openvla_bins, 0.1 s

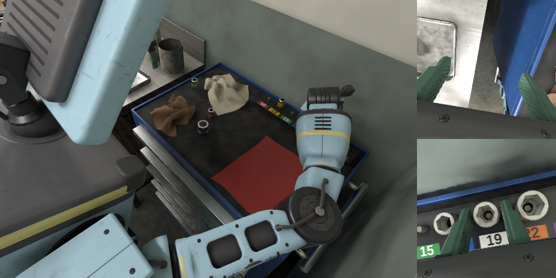R 369 -50 780, 40 22 89, 68 57 -45, 37. L -232 -303 910, 3 60 80, 66 59 -47, 88. Base. Camera 761, 1 -63 -78

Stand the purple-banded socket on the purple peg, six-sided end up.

124 126 120 128 128 128 92 128 128 128 128 128 128 203 128 128 128
